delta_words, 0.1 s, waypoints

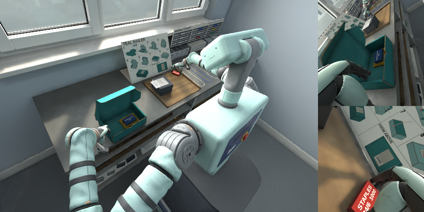R 260 792 1088, 0 100 0, -90 0 43, 65, tips 13 4 104, 17 86 105, 3 78 105. L -154 660 342, 0 100 0, -19 0 -98, 81, tips 13 11 103, 18 -89 104, 3 -89 105. Base. Camera 1537, 11 75 66, 99 -14 0

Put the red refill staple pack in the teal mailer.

R right 0 close 20t500512500i500494502m500495500 L right 0 close 1t500500500i500500500m500500501 B500499500
